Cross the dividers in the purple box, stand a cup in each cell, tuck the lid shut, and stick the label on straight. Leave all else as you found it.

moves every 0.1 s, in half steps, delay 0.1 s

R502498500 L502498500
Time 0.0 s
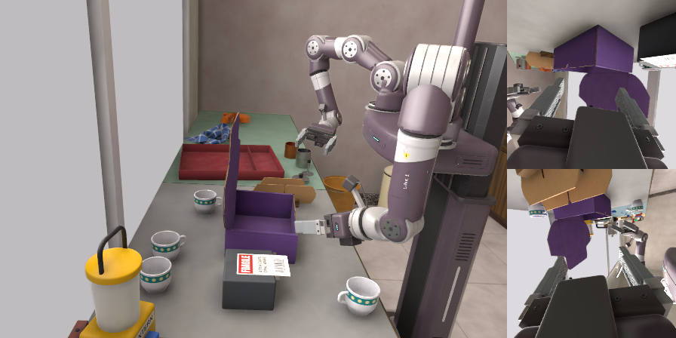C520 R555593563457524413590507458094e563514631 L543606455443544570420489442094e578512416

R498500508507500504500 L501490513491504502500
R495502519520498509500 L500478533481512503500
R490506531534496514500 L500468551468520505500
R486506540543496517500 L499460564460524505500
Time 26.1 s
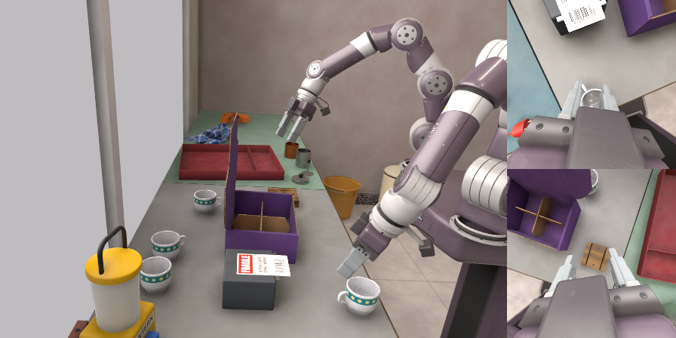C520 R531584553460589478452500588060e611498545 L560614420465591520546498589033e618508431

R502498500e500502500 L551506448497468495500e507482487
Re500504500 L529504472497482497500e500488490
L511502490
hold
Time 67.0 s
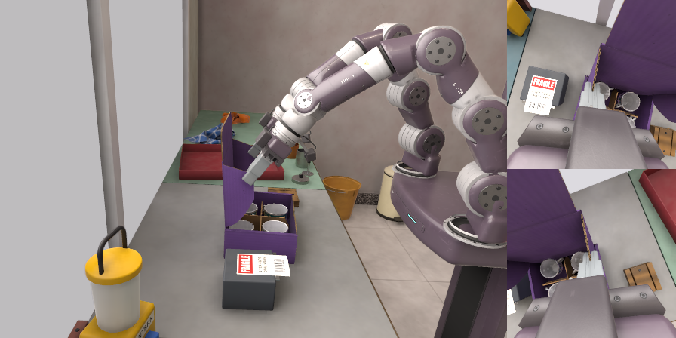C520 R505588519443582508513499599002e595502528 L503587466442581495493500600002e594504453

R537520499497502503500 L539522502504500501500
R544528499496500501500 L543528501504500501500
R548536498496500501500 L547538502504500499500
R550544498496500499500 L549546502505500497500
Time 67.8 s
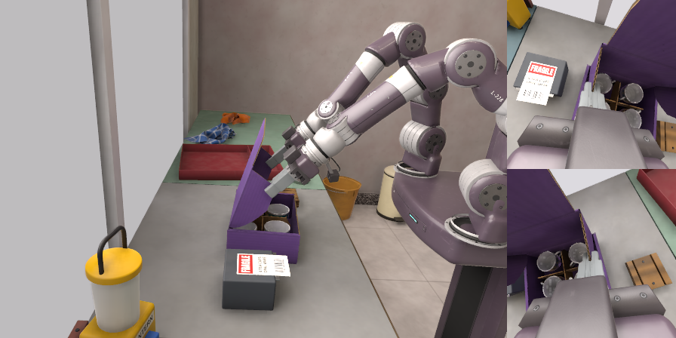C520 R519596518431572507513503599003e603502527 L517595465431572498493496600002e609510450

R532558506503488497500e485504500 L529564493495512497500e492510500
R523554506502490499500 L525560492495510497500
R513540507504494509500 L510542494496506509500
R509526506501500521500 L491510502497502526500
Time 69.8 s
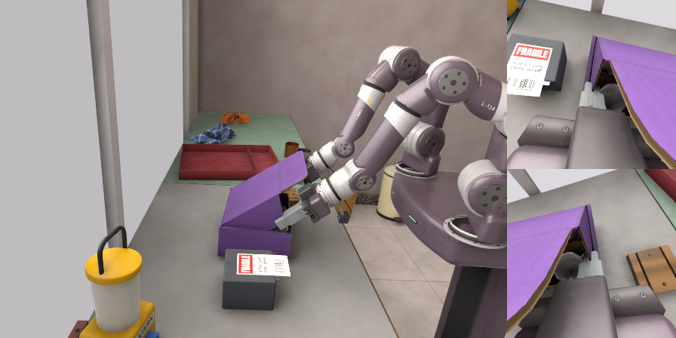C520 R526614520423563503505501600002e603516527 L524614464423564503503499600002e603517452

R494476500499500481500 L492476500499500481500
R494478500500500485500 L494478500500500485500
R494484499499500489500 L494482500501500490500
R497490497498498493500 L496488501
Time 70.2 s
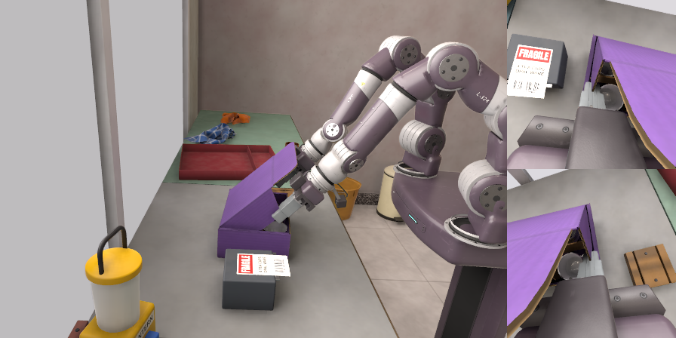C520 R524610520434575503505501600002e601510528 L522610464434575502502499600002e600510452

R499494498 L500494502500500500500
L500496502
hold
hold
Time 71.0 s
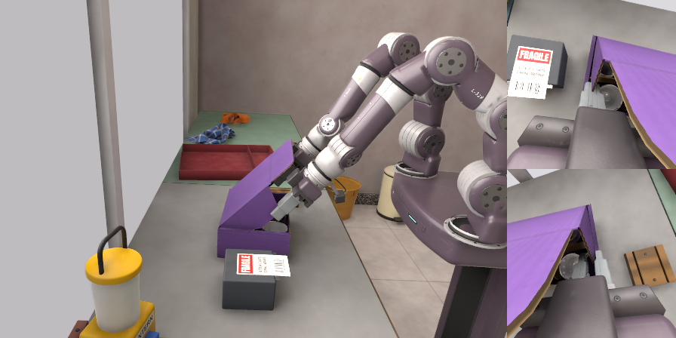C520 R523609520437578502505501600016e601508528 L521608464437578502502499600002e599509452

R506494500
R525480498499500496500
R543468503500500492500
R548462521501500490503
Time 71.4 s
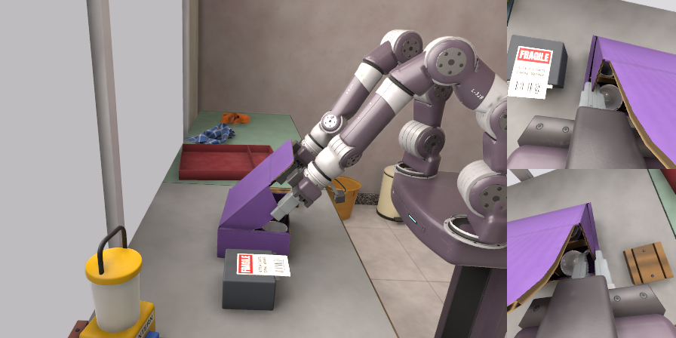C520 R526606520438579502505501600016e602506529 L521608464437578502502499600002e599509452

R541466541499498489510
R510476565492492492500
R474486576485488494515
R441496563478482497500
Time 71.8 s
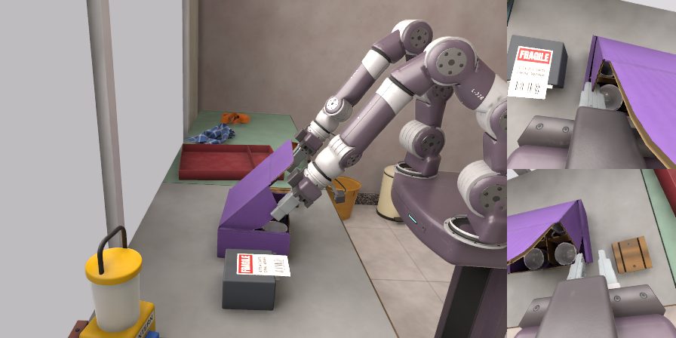C520 R531600530444583496501505600039e610499534 L521608464437578502502499600002e599509452

R419500541473478499514
R410500531470476503500
R409500524470476503515
R417502510471476499500
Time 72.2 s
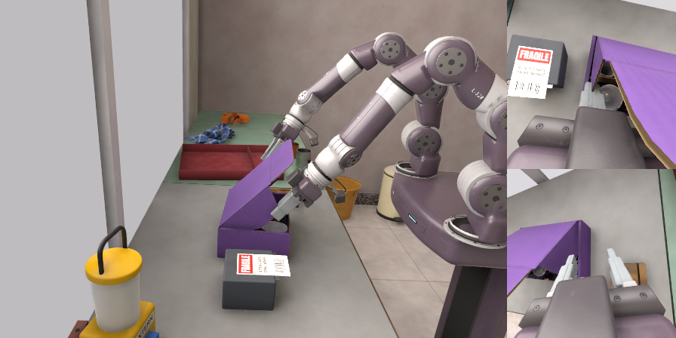C520 R514600539447580470485526596068e599508543 L521608464437578502502499600002e599509452

R423504493472474495508
R431508470473476491500
R442510450477476486506
R454512430478476480500
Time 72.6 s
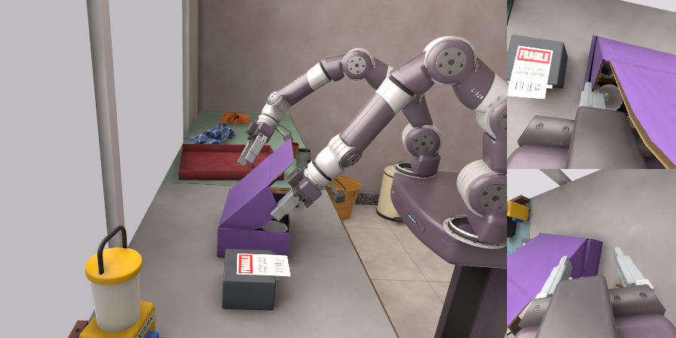C520 R498602536460574446471545584084e581521552 L521608464437578502502499600002e599508451

R461514418481478477507
R465514411481478477500
R471516410483478477503
R480528415487484480500
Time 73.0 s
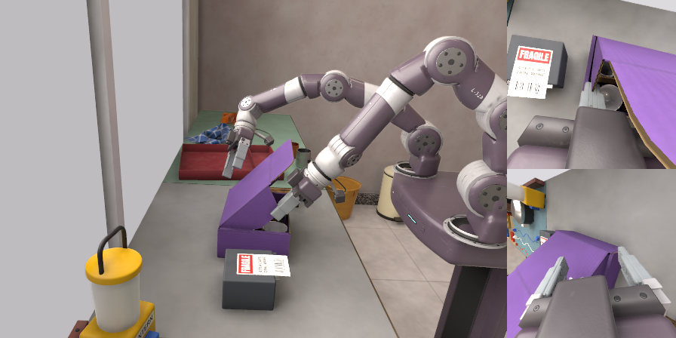C520 R489605520484571431467561572094e565538549 L521608464437578502502499600002e599508452

R491538423491490487500
R505540439
R514530460498498501500 L502496500500500500514
R514516479500494508500
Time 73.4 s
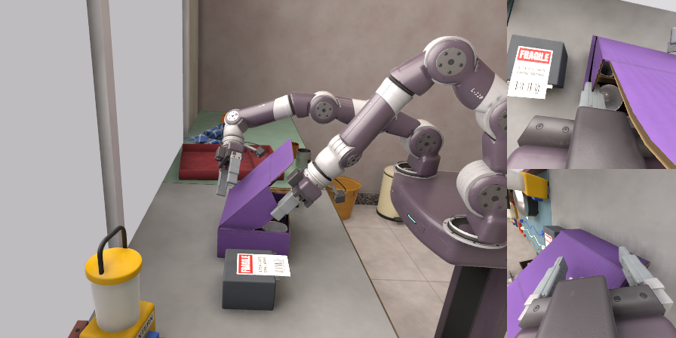C520 R488613506494568427467568566094e557553544 L521608464437578502502499600002e599508452

R510506494501490513500 L506496501500500502512
R506502500500492508500 L521486499
L536476503500500500523
L541482519501500496500
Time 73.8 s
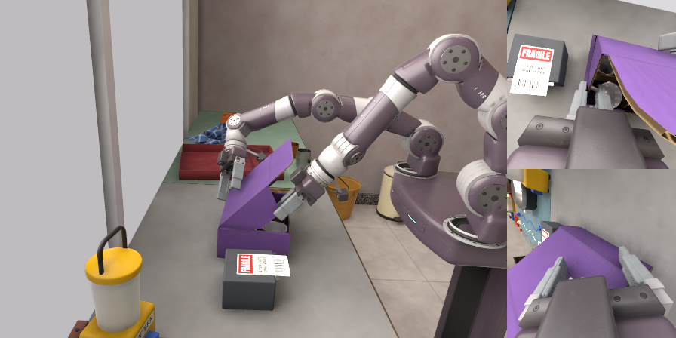C520 R489615504494568427460565564094e558552542 L524606464437578502502499600033e601507451

L534498537500500494539
L518518560499500489500
L503532577500502485522
R502498500 L495538583500502484500
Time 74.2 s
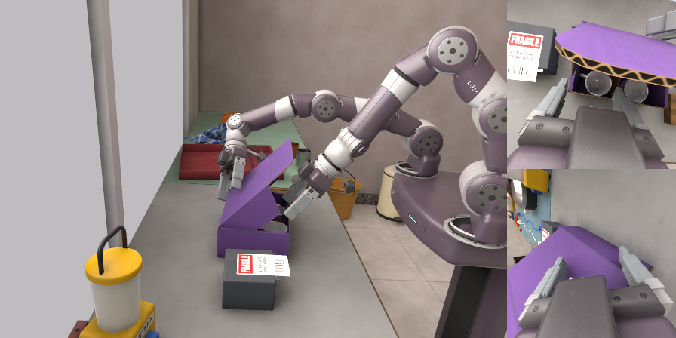C520 R489614504494568427460565564094e558552542 L529607474442581501502500600093e602504455

L496536581500502485500
L497530567501504490500
L499520551500502492500
L499510527
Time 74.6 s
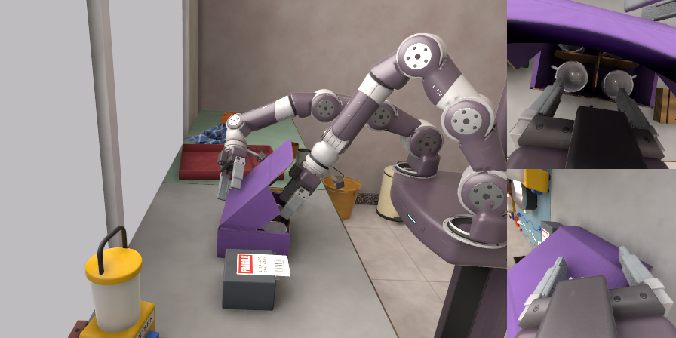C520 R489615505494568427460565564094e558552542 L528614488450586501503500600094e593508466

hold
L502498499502502500500
hold
hold
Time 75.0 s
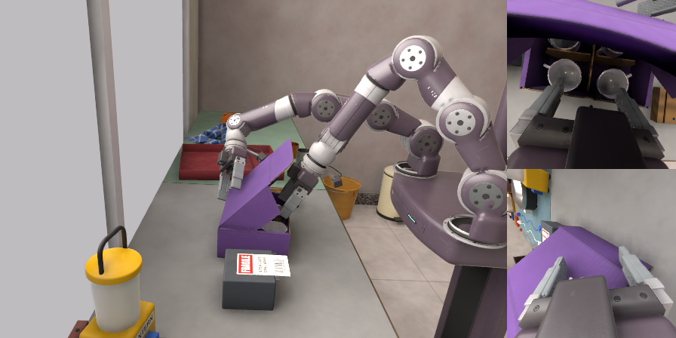C520 R490614504494568427460565564094e558552542 L528615492451587502504500600094e591509469

hold
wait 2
R505498497
hold
hold
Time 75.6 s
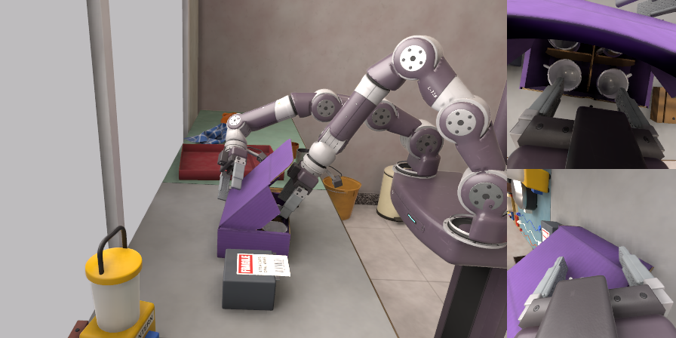C520 R490614504494568427460565564094e558552542 L528615492451587502504500600094e591509469

R502498499 L500502500
L490518498
L479536495
L472548495
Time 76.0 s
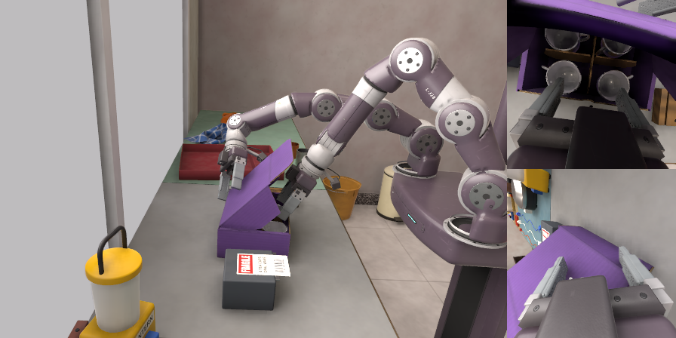C520 R490614504494568427460565564094e558551542 L526618492451587502504500600094e590510469

L473548499
L475544500
L475536500
L477520500
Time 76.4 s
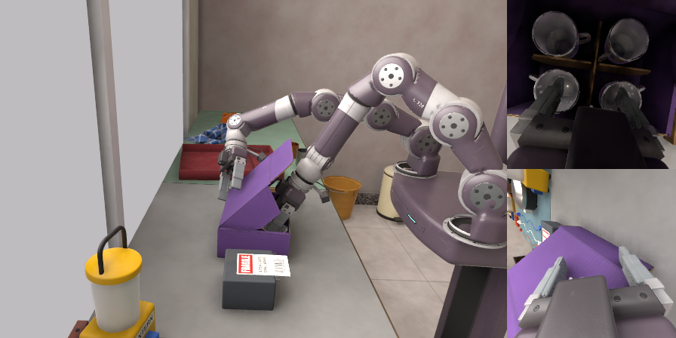C520 R490614504494568427460565564094e558551542 L520629491452587502504500600094e582519471

L484504500
L485496500
L487490501
L502476499
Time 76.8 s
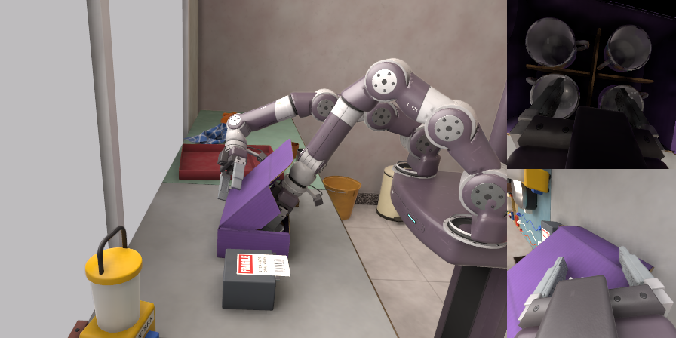C520 R490614504494568427460565564094e558551542 L516630492451587502504500600094e579522472

L521458497
L532446498
L537438499500500500478
L545430501
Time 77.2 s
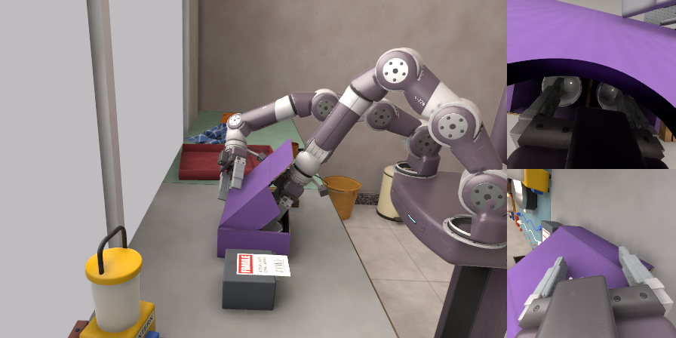C520 R490614504494568427460565564094e558551542 L520621492451587502504500600094e584516470

L552424505500500500460
L558420508500500500472
L559418511500500498472
L561418511
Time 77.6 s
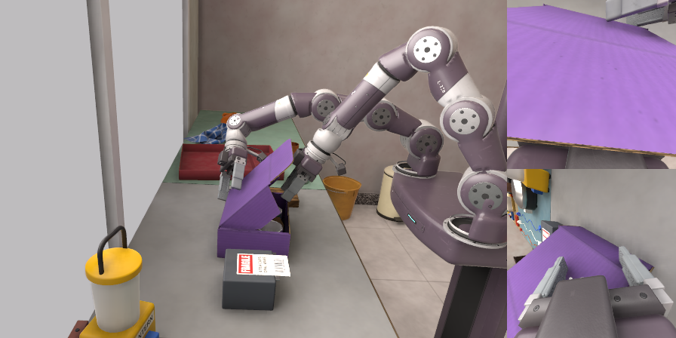C520 R490614504494568427460566564094e558552542 L531604493451587502504500600029e597504466

L557416512499500498483
L540410514497500497500
L516408517495498497500
L487410519493496496500
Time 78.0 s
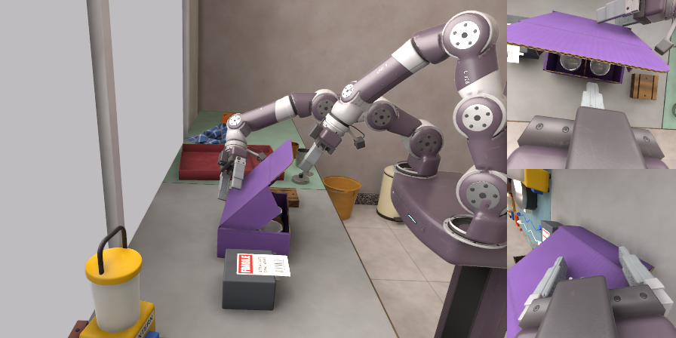C520 R490614504494568427460565564094e558552542 L540586496451587501504501600000e612496459

L464416520491496494500
L461430517491496494500
L468444512495496497500
L484468506
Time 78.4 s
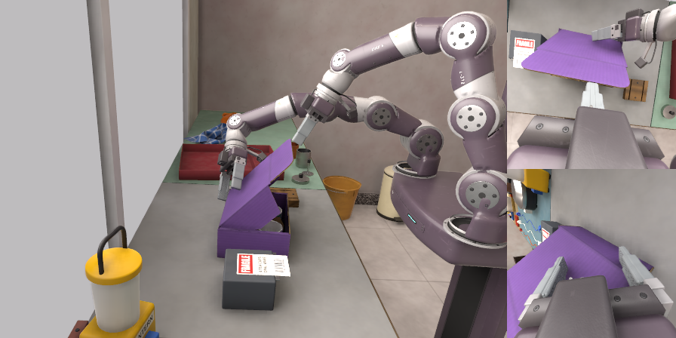C520 R490615504494568427460565564094e558552542 L534571500455589495502506600000e611497460

L496488501498500501500
L500496498
hold
L500500498
R502498500500502500500 L495510497
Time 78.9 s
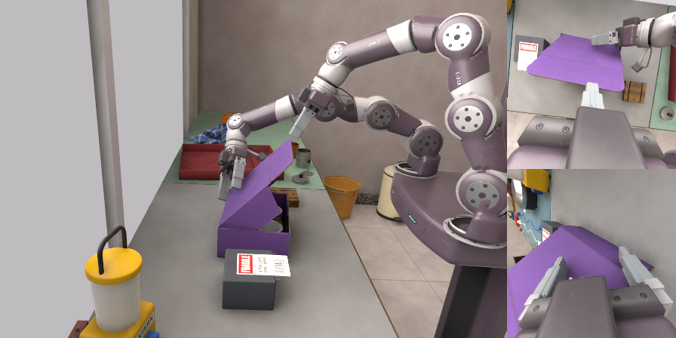C520 R490614504494568427460565564094e558552542 L532567500455589493501508600000e609497462

R502496500500504498500 L491522496501498502500
L497522495500498506500
R502498500 L505516497499500510500
L511512499501500513500
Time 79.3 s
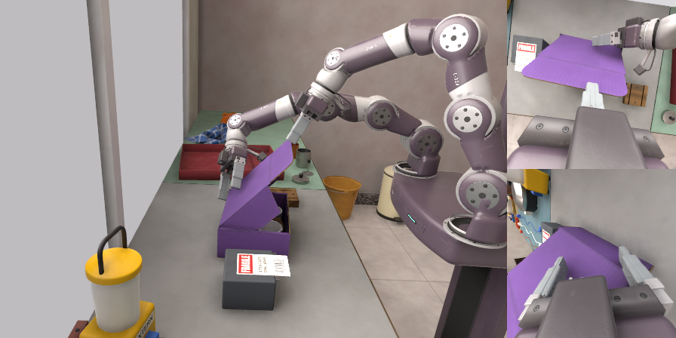C520 R490614504494568427462566565094e558551542 L530571500453588493500508600000e608498462

L513512499500500515500
R500498498499502498500 L511514497502500517500
R500496498499504496500 L511516499502500517500
R500498498501504496500 L511516499500500516500
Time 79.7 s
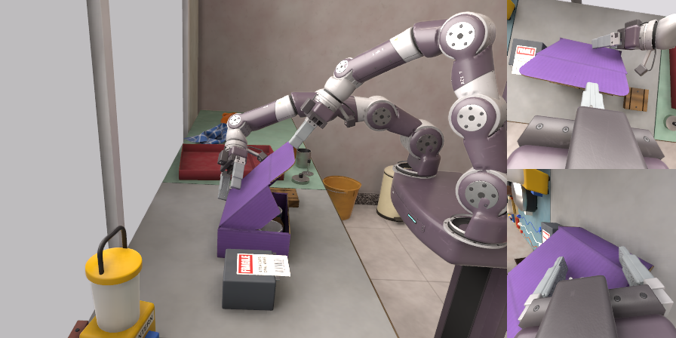C520 R490614505494568427462566565094e558552542 L532573500444582494499507600000e612497461

L509518498500500515500
L511524499500500515500
L511530499500500516500
L509536498499500518500
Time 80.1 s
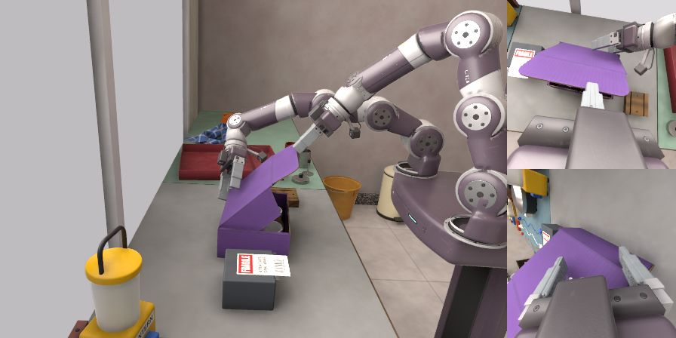C520 R489614505493568427464566566094e558552542 L535576500434575494498506600000e614496461

L507542498500500516500
L502546499501500511500
L498548500
L496546499500500502500
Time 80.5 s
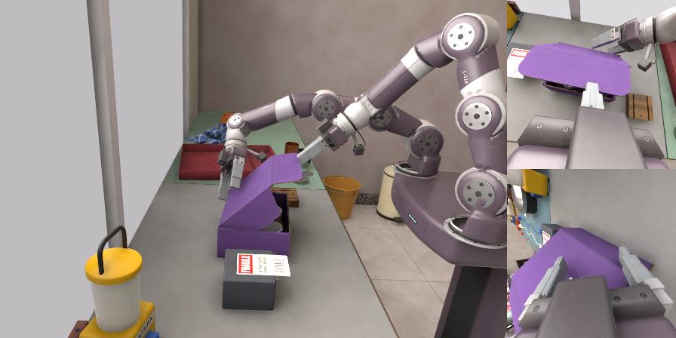C520 R489614505493568427464566566094e558552542 L538583500427568494498506600000e613497465

L496544499
R504498499500498502500 L496544499
R506498500499496504500 L494544499
R506498500500494506500 L492542500
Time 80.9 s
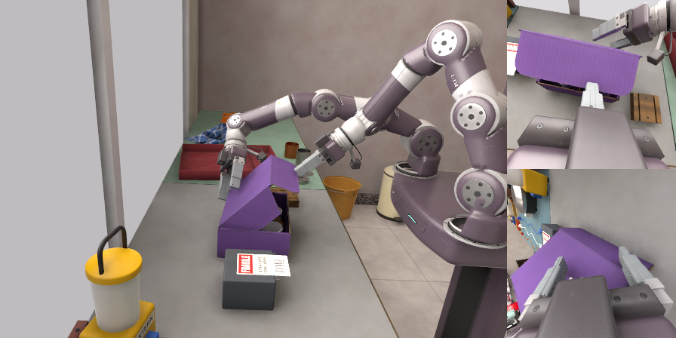C520 R489614505494568427464566566094e558552542 L537593500426567495498506600000e609501470

R506500500500494506500 L490538499
R506500500500496508500 L488538499
R506500500502498509500 L488540499
R506502500502498509500 L490532499500500494500
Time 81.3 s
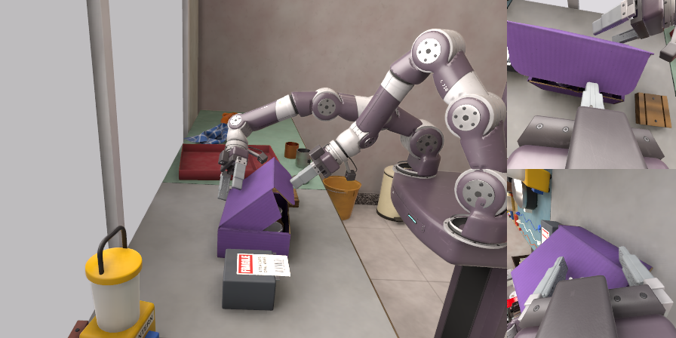C520 R490614505493568427457564564094e559550542 L534603500426567495498506600000e603506475

R504500501502498509500 L492524498500500485500
R504500501 L494512499
L498504500499500496500
hold
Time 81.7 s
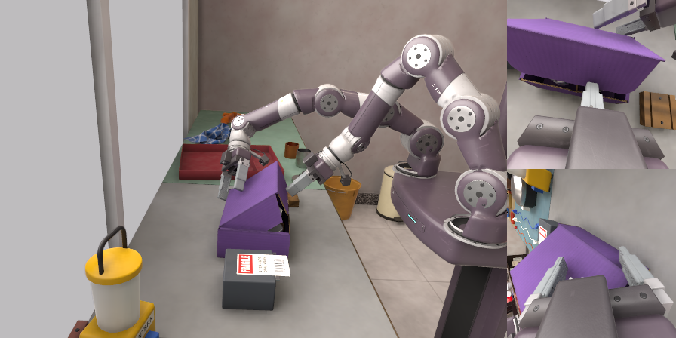C520 R491615505490568427453561564094e560548542 L533608500430571495498506600000e600508476

hold
R500498498500500502500 L498496500500500498500
R500500500499500504500 L494494500499500496500
R502502500501498511500 L496508499499500487500
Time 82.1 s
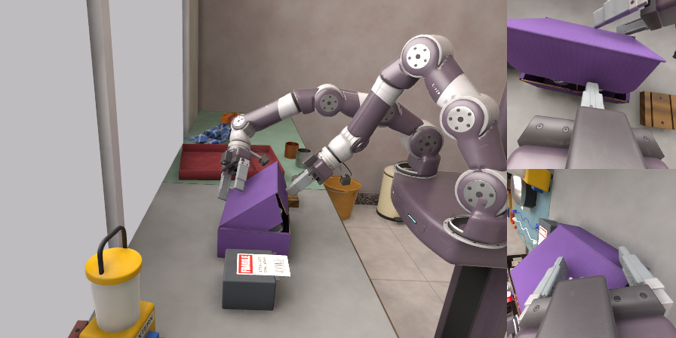C520 R491615505489568427452561564094e560548542 L532608500431572494498506600000e599508476

R504504501501496519500 L500522500499500481500
R506504500501496519500 L502524499501500482500
R508508500502496517500 L504520501502500486500
R507508498504496517500 L504518499501500490500
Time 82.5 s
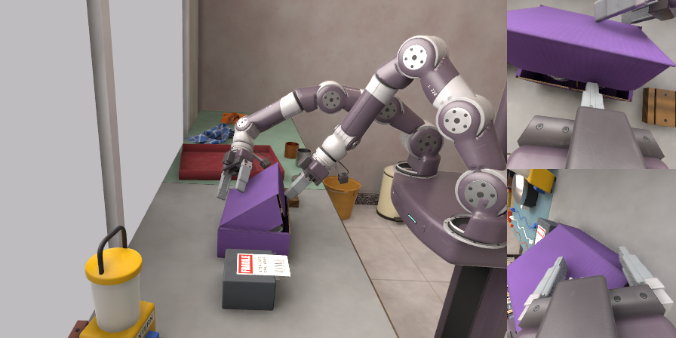C520 R491615505483566427445555563094e562545543 L532612500440579494499507600000e597509476

R507508498504496516500 L504516499500500494500
R507508498504496516500 L505516497
R506510500504496516500 L507514498
R506508500504496516500 L511510497500500506500
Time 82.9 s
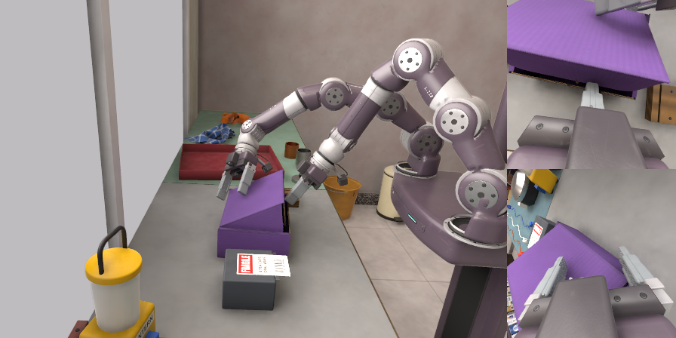C520 R491616505477565427438547562094e564542543 L533616500444583494499507600000e595511477

R506508500505494514500 L513502497501500511500
R506510500504494517500 L522492493502502509500
R506514500503494519500 L531482485501504504513
R506518500507494522500 L524466461504510501500
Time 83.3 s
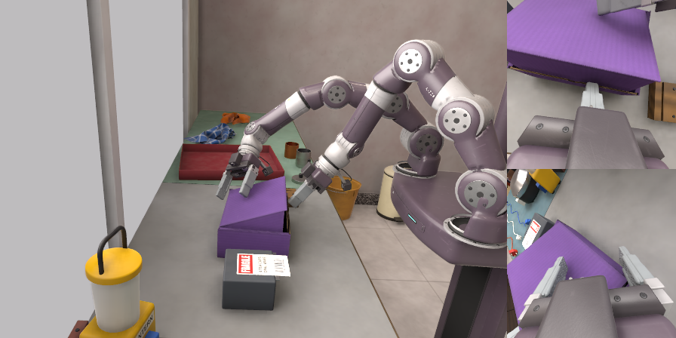C520 R491617505472563427431539561094e565541543 L536616499440580494499507600000e597511478

R504514501508494525500 L512452437506514500512
R502512499507496522500 L505446423506518500500
R502512499506496518500 L505446423506518501506
L506456436504514501500
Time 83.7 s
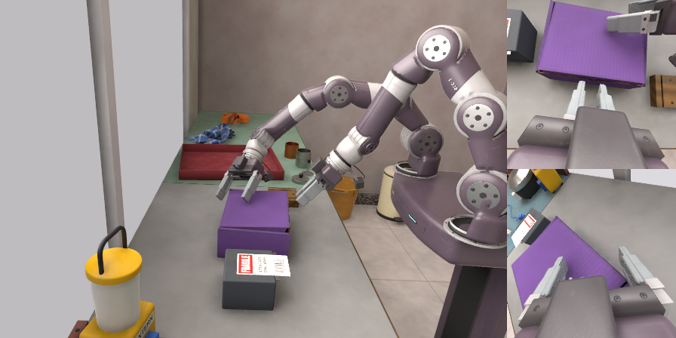C520 R492619506464559428424526559094e567541543 L539607488439579504510503599024e604502464

L504466452502510500500
R502504499501502488500 L501482473502506500500
R502500499499504479500 L501494490500502500500
R502496499500502484500
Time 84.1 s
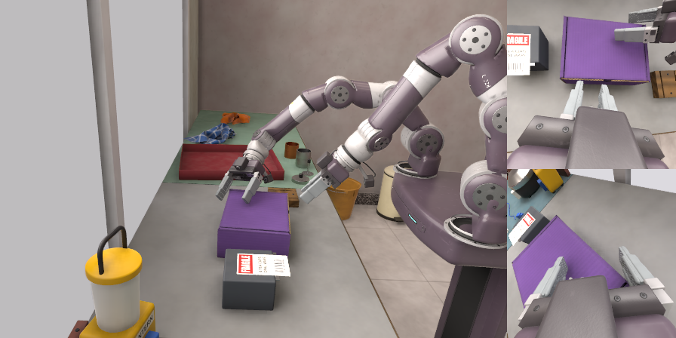C520 R492619506463559428423524559094e567542543 L540600478439579511518500598030e611498453

hold
L502498499
hold
R500496500 L503500497499502498500
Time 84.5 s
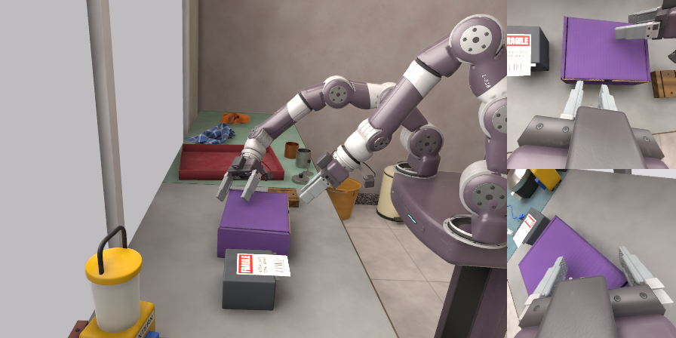C520 R492619506468562428426532560094e566541543 L540600478439579511518500598030e611498453

R498480510 L511508482494512492500
R496462524500502500497 L519518466487524484500
R501448537502504499500 L527526451483534479500
R510444548505508497491 L531530444481542477500
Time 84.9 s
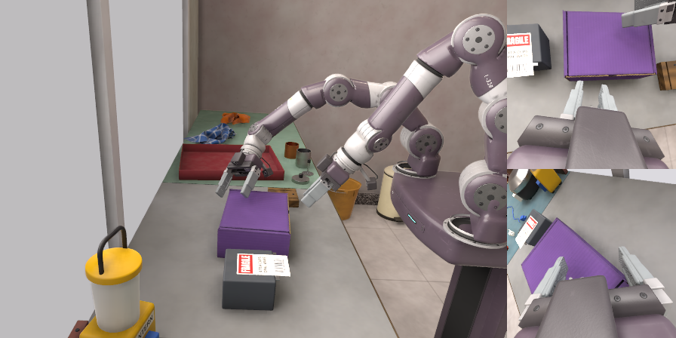C520 R491616507468562428426531560093e567539544 L541602475443582512524502597030e611498451

R521450557510512494500 L530528448487546480500
R530458561514516493500 L530526456492546483500e500522477
R535460565517520492492e547444510 L526522463498548491500e485512478
R537458573519522490500 L519520468504554501500
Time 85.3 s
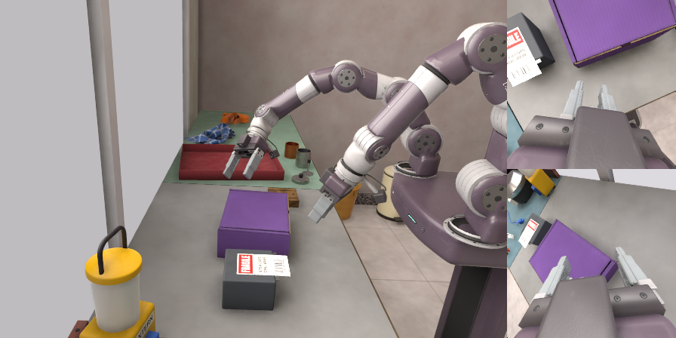C520 R495605520464568436433529568082e574528547 L548608464463591519557506582030e613502445

R542456579519524488491 L510516469509558513500e489524470
R544452579519524488500 L503508474510552525500e485520471
R539458572517520490495 L492506473508546535500
R533466558515516491500 L483502469506540541500e487524470
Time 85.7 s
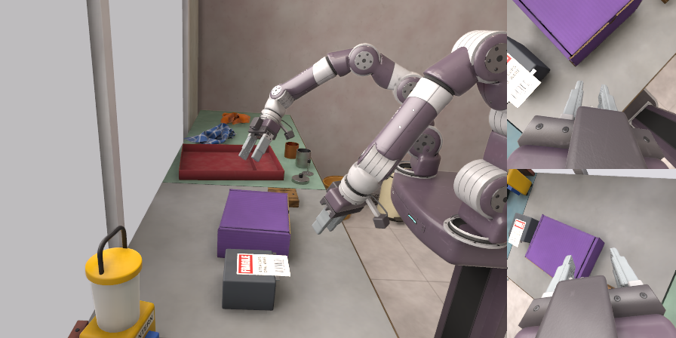C520 R503595536459578452449524582065e585516549 L550611457468587538584508554030e610506440

R521476538510512494500 L480498466501534546500e481518468
R510490517505506495500 L476498463496526548500e483518469
Re500498500 L475498459493520552503e491524471
L477496453489516553500e489524468
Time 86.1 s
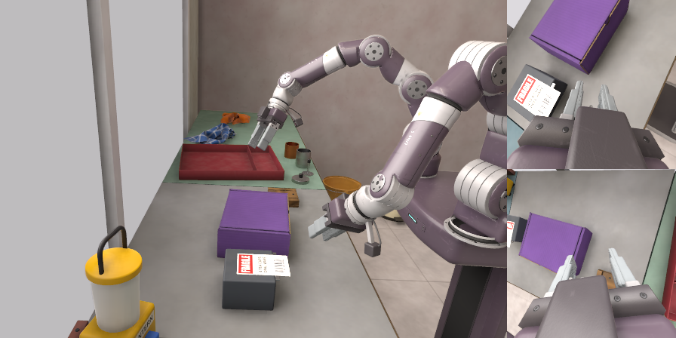C520 R508590545459583462457520588060e591511550 L546612450453573550588535532030e607510433

L480496449483512551508e488522466
L483498446479506550500e488522466
L483498444475504549509e487524464
Re500498500 L486498443474502547500e489530462
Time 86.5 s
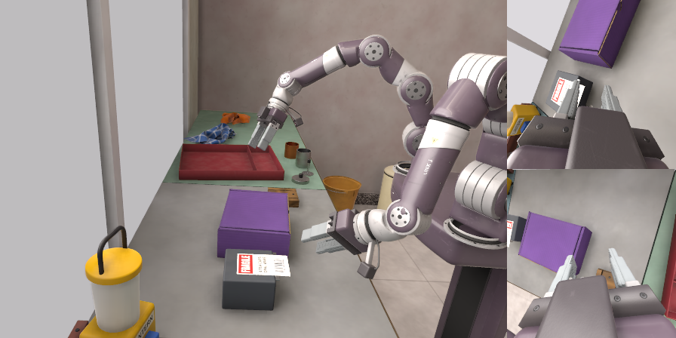C520 R508590545459583462457520588060e591511550 L541611440433556548571568519041e604516425

Re498496500 L487498447475500543506e494534466
L489498454478498538500
L494498467485498527500
hold
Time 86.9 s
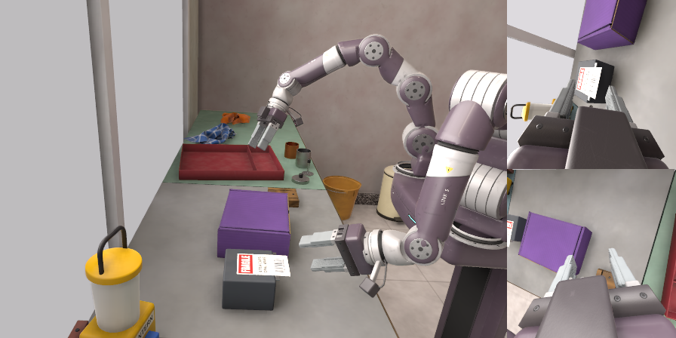C520 R508590545459583462457519588060e591510550 L538611429419542541548587506056e602522418

L500498498
hold
hold
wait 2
L501498502
